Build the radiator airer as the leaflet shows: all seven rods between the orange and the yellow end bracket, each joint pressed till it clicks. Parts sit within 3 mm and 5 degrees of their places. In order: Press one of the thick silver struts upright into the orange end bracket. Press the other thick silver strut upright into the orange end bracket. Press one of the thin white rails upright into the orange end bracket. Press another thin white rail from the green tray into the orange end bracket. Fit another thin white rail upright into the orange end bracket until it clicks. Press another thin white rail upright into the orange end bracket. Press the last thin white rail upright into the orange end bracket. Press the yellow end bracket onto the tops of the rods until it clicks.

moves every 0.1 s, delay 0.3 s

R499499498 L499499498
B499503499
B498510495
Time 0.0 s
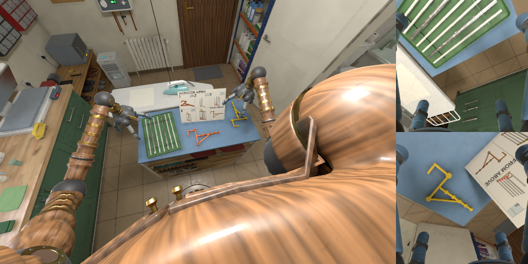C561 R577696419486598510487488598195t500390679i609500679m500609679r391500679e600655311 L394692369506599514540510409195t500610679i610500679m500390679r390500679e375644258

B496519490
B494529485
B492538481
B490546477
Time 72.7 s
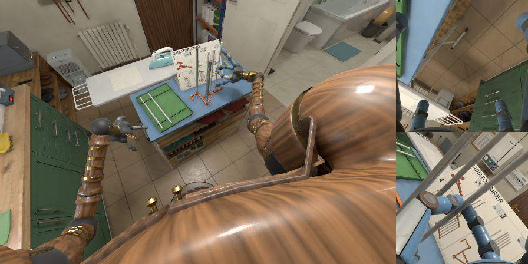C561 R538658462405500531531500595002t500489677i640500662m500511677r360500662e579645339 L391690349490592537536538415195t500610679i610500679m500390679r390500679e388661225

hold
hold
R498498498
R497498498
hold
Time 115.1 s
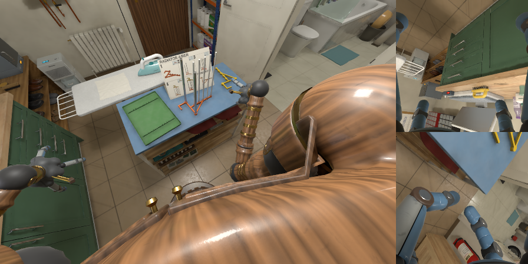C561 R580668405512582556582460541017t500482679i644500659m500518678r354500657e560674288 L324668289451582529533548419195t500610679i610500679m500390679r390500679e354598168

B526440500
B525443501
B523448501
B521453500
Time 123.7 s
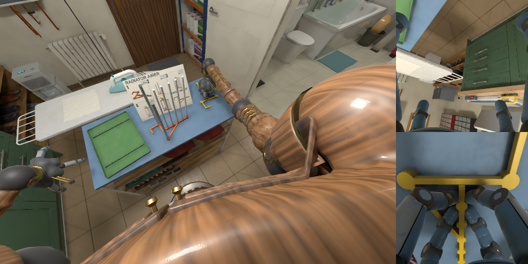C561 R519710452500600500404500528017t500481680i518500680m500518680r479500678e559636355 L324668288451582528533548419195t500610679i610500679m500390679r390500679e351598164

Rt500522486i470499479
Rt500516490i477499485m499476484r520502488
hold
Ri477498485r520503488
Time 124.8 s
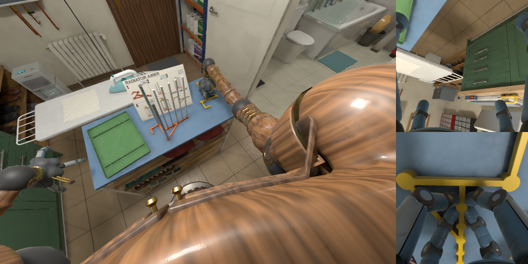C561 R520710451500600500404500529012t500483678i516501678m500515678r484499677e559636355 L324668288451582528533548419195t500610679i610500679m500390679r390500679e351598164

Ri477497485m499475484r520504488
hold
hold
R501497499 L501496500
R501493499e499491502 L501492500e498494503
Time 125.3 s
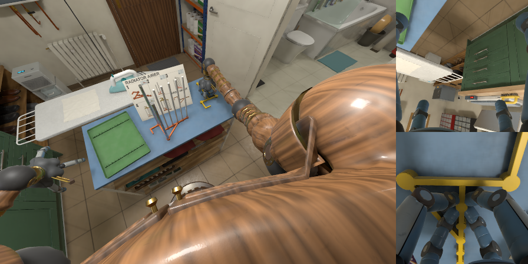C561 R520710451500600500404500529012t500483678i516501678m501515678r484499677e559636355 L324668288451582528533548419195t500610679i610500679m500390679r390500679e351598164

R501488499e499485502 L502488499e499489503
R502483499i477497485r520505488e498480502 L502484499e499485503
R502480499t500517490i475496484m499474482r521505487e497478502 L502480499e499482503
R501476499t500519488i472496481m499470479r524505484e498476503 L501476499e498479503
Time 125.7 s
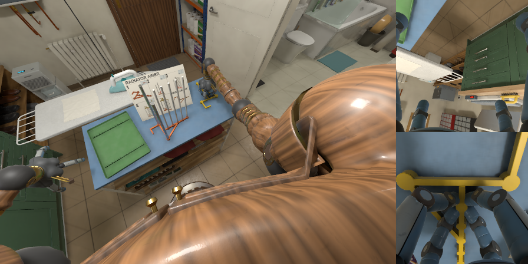C561 R520710451500600500404500529012t500483678i516500678m501515678r484499677e560635354 L324668288451582528533548419195t500610679i610500679m500390679r390500679e351597164

R500473499t500522486i469497478m499467476r527505482e499476503 L501473499e497477503
R501474500t500523485i468497476m499466475r529505480e498477503 L501474500e497478503
R501478500e497478502 L501478500e498480503
R501481499m498466475r528505481e497478502 L501481499e499482503
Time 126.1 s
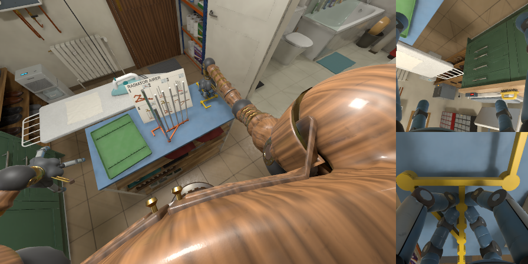C561 R520709451500600500404500529012t500484678i516500678m501515678r484499677e560634355 L324667287451582528533548419195t500610679i610500679m500390679r390500679e351596164

R501480499e498477502 L501481499e499481503
R501479499e498477502 L502479499e498480503
R501478499e498477502 L502477499e498480503
R502479499e498477502 L501479499e498481503
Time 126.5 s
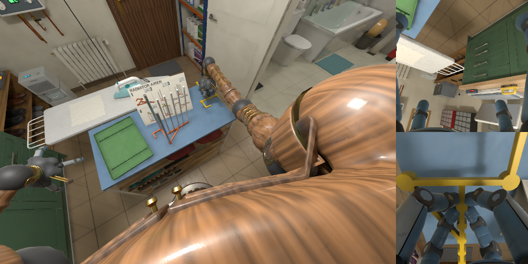C561 R520708451500600500404500529012t500484678i516500678m501515678r484499677e560634355 L324666288451582528533548419195t500610679i610500679m500390679r390500679e351596164

R502479499e498477502 L501479499e498480503
R501479499e497477502 L502479500e498481504
R501478499e497477503 L502478500e498480504
R501480499e497477503 L501479499e498481503
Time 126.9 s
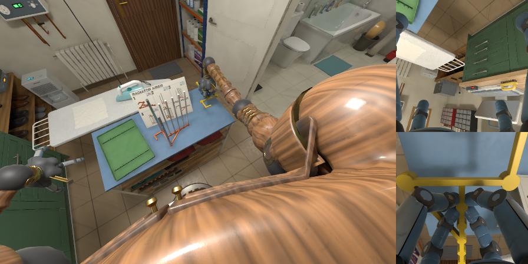C561 R520708451500600500404500529012t500484678i516500678m501515678r484499677e560634354 L324666287451582528533548419195t500610679i610500679m500390679r390500679e351596164

R501479500e498477503 L501479499e499481503
R501479499e497477503 L501480499e499481503
R502479499i468496476m498466474r528506481e497477502 L502479499e498480503
R501480499e497477502 L502479499e498480503
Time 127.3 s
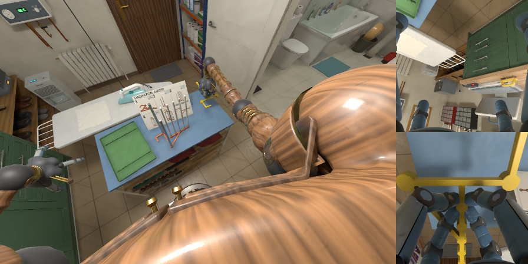C561 R520708451500600500404500529012t500484678i516500678m501515678r484499677e560634354 L324666288451582528533548419195t500610679i610500679m500390679r390500679e351596164

R501480499e497477503 L501479499e498481504
R501478499e498477503 L501479499e498481504
R502478499e498477503 L501479499e498481503
R502479499e497477502 L502479499e498481504
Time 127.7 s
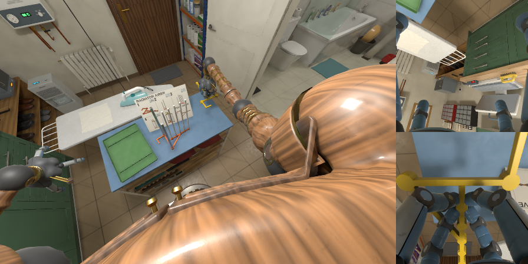C561 R520708451500600500404500529012t500484678i516500678m501515678r484499677e560635354 L324666287451582528533548419195t500610679i610500679m500390679r390500679e351597164

R501480499e497477502 L502479499e498480504
R501479499e497477503 L502479500e498481504
R502480499r527507481e497477503 L501480500e498482504
R501484499e496477503 L501484499e499483504
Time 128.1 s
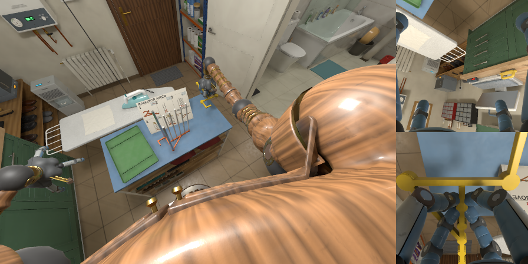C561 R520708451500600500404500529012t500484678i516500678m501515678r484499677e560634354 L324667287451582528533548419195t500610679i610500679m500390679r390500679e351596163

R501490499e496482503 L502489499e499488503
R501494499e497490503 L502494499
hold
hold
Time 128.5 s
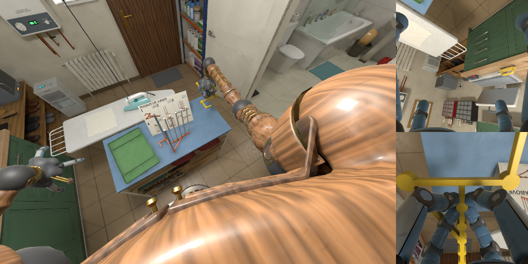C561 R519710451500600500404500529012t500484678i516500678m501515678r484500677e560635354 L324668287451582528533548419195t500610679i610500679m500390679r390500679e351597164

hold
R502499499
hold
R504495493500501502500t501530478i458496464m497456462r537507471 L501498499
R508489482500504504500t501532476i456496461m497454459r539507468
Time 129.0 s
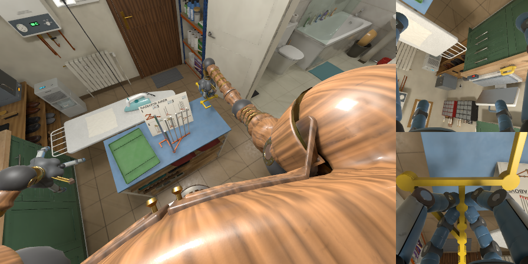C561 R520710451500600500404500529012t500484678i516500678m501515678r484500677e560636354 L324668287451582528533548419195t500610679i610500679m500390679r390500679e351598163

R513487469500507507500t501532476m497454458r540507468
R516489456500509509500t501531476i456496461
R518492449500510509500
R518494447499509509500
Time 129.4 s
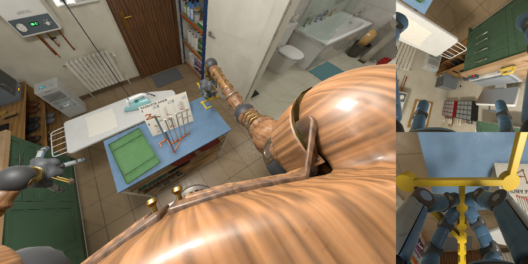C561 R522706444494600501406494534011t500484677i515500677m501515678r484500676e566643346 L324668287451582528533548419195t500610679i610500679m500390679r390500679e352598163

R517495448499509508500
R516495448499509508500
R514495448498509508500
R514494447498510508500
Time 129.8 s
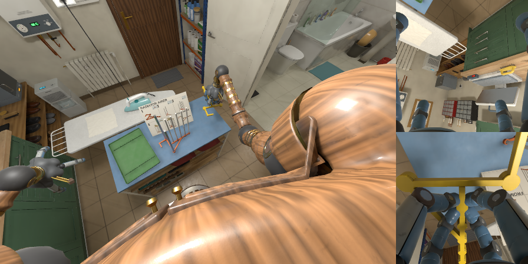C561 R529703422481598504414482547011t500485677i515500677m501515678r484500676e570660323 L324668288451582528533548419195t500610679i610500679m500390679r390500679e351598164

R513493446498510508500
R512492446499510508500
R509490447499511508500t501531478m497453458
R506488447498512509500
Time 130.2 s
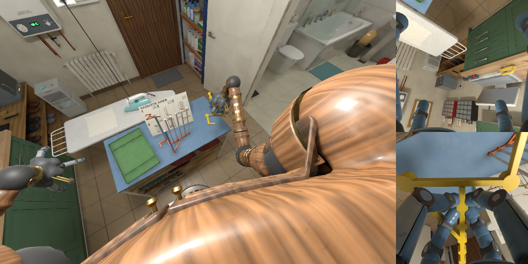C561 R534700400470595507424472559011t500485677i515500677m501515678r484500676e564671298 L324668288451582528533548419195t500610679i610500679m500390679r390500679e351598164

R503489454498511508500
R500492468498508505500
R498493479498506504500
R498494482498506503500e493500484
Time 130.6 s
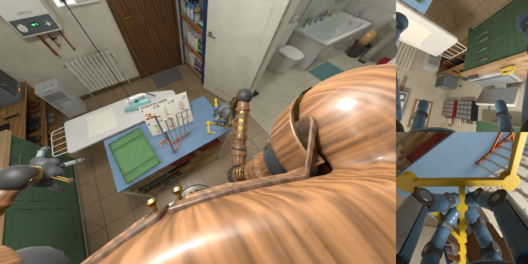C561 R536695378460591513440463571011t500485677i515500677m501515678r484500676e551675276 L324668288451582528533548419195t500610679i610500679m500390679r390500679e351598165

R499494481499505503500t501531477r539508469e495499482
R496491478499506504500e492499478
R487485471498511506500
R476479467498515507500
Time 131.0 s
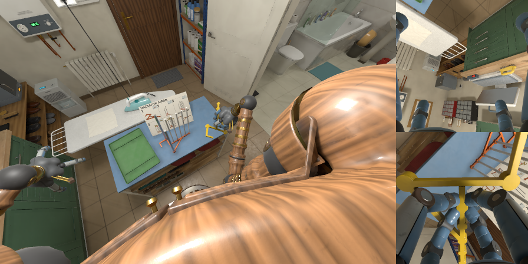C561 R535692370457589515449462577011t500485677i515500677m501515678r484500676e546675267 L324668288451582528533548419195t500610679i610500679m500390679r390500679e351598165

R465477472497516506500
R457477482497516504500
R454479493496514503500
R453482501496513502500e497500500
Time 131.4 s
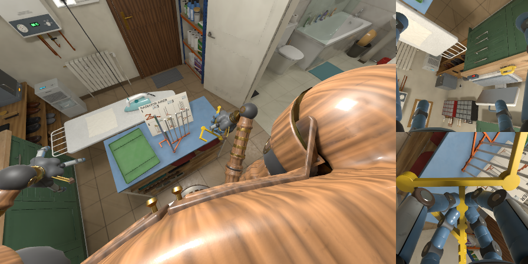C561 R524684358453585522469460587011t500485677i515500677m501515678r484500676e537673253 L324668288451582528533548419195t500610679i610500679m500390679r390500679e351598165

R452485506496511500500e502502511
R451486508496510499500e509505524
R452488510496509499500t501531477i455495461m497453457
R454490511496508498500t501531477
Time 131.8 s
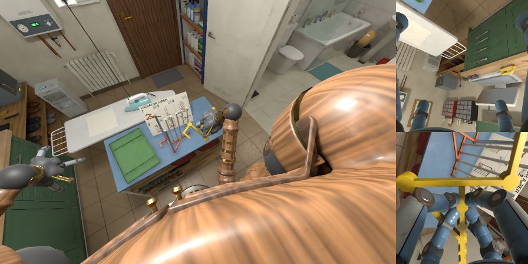C561 R503676357457586527488466593011t500485677i515500677m501515678r484500676e537673252 L324668289451582528533548419195t500610679i610500679m500390679r390500679e351598166

R461492511496507498500t501531477
R467494510496505498500t501531477
R470496510496504498500t501531477
R471497510496504497500t501531477e518490565
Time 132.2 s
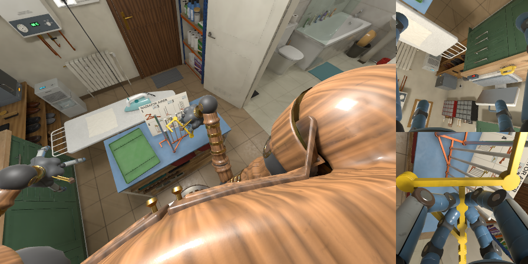C561 R480672362466590526501473596011t500485677i515500677m501515678r484500676e545675273 L324668288451582528533548419195t500610679i610500679m500390679r390500679e351598165

R472498510495504496500t501531477i455495460
R472498511495504496500t501531477
R472498511495504496500t501531477m496453456e497479560
R475499510494504496500t501531477r539509469e498474560
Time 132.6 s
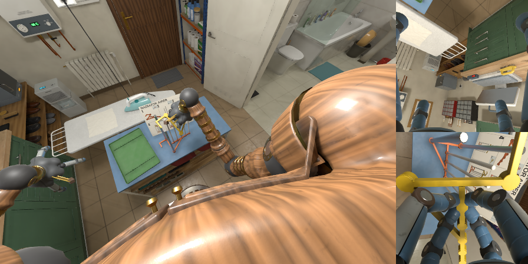C561 R468671366473593522505478597011t500485677i515500677m501515678r484500676e552671300 L324668288451582528533548419195t500610679i610500679m500390679r390500679e351598165

R477500509494504495500t501531477e496471557
R479501509493504494500t502531477e491469552
R480503509492504493500t502531477e488464552
R481504509490504491500t502531477e484461550
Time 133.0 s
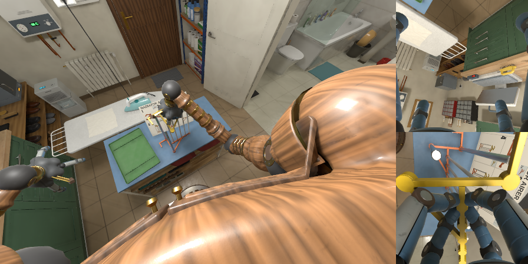C561 R455672370484597515511486598011t500485677i515500677m501515678r484500676e550660325 L324668288451582528533548419195t500610679i610500679m500390679r390500679e351598165

R487504507490504491500t502531477e484465540
R494504504492503493500t502531477e488474527
R500502502495502497500t502531477e494485515
Rt502531477
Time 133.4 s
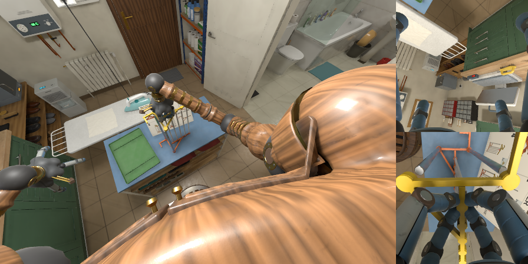C561 R448674373498600503517497599011t500485677i515500677m501515678r484500676e544645345 L324668288451582528533548419195t500610679i610500679m500390679r390500679e352598164

R503498499t502528480i459495465m496456461r535509474
Rt502523485i465494473m496461469r528510481
Rt502521487i466494475m495463471r526511483
R501501500t502522486
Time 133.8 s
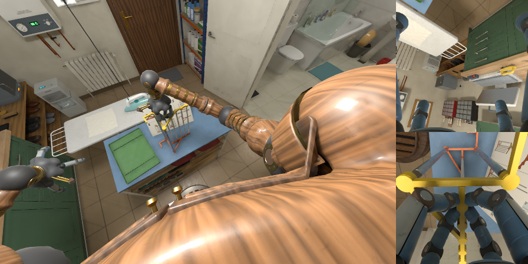C561 R448675373500600500518500598011t500485677i515500677m501515678r484500676e543642349 L325668288451582528533548419195t500610679i610500679m500390679r390500679e352598164

R500504500501500500500t502522486r527511482e500496504
R501505499502500499500t502522486e501494505
R502504500t502523485i465495473m495461469r528511481e501495505
R501504500501500500500t502522486i466494474m495462470r527511482e501495505
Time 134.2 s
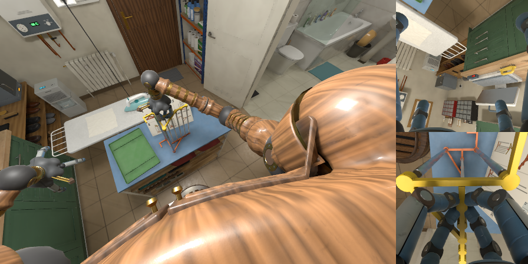C561 R448676373500600500518500598011t500484678i515500678m501515678r484500677e543641349 L324668288451582528533548419195t500610679i610500679m500390679r390500679e352598164

R501504500t502522486e502496504
R502504499t502522486e502496503
R502504499t502524484i464495472m495461468r529511480e501497503
R501504499t502527482i460495468m496457463r533510476e501498503
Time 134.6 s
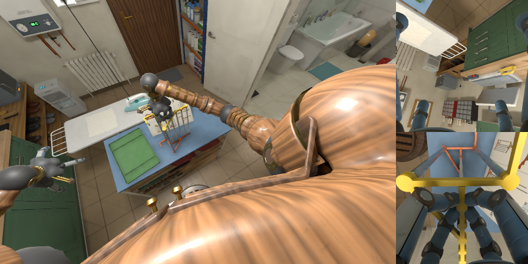C561 R447678374501600502518498598011t500484678i515500678m501515678r484500677e545640351 L324668288451582528533548419195t500610679i610500679m500390679r390500679e352598164

R501505499t502530479i457495463m496454458r537510471e501498503
R502505500t502531477i455495460m496452455r539510469e502497503
R502505499t502531477e502497502
R502505499t502531477e501497502
